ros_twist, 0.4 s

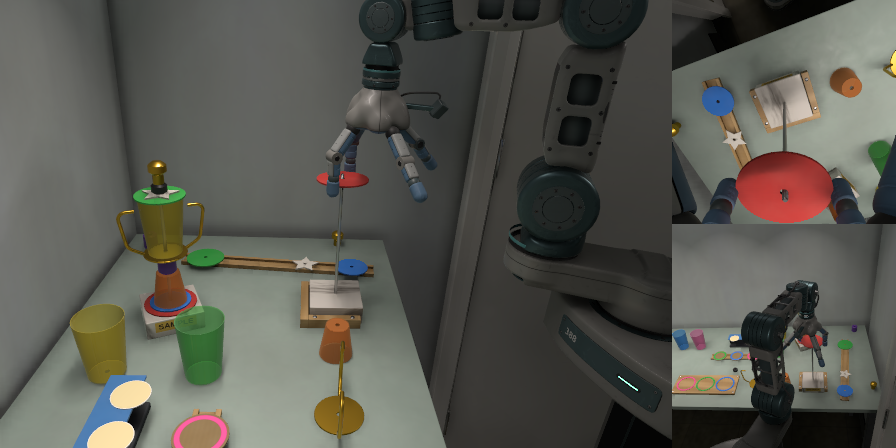R 423 -277 273, 0 0 -100, 98 18 0, 160, tips 0 -126 136, 130 0 132, 0 76 159, -76 0 159. Base. Camera 746 456 553, -31 -86 -41, -95 31 5

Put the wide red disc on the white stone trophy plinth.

twist: {linear: {x: 0.001, y: 0.001, z: -0.014}, angular: {x: 0.00, y: 0.00, z: 0.00}}
gripper: {position: 0.160}
thumb: {thumb_x: 0.000, thumb_y: 0.000, thumb_z: 0.000}
index: {index_x: 0.000, index_y: 0.000, index_z: 0.000}
middle: {middle_x: 0.000, middle_y: 0.000, middle_z: 0.000}
ring: {ring_x: 0.000, ring_y: 0.000, ring_z: 0.000}
cmd_vel: {linear: {x: 0.000, y: 0.000}, angular: {z: 0.000}}
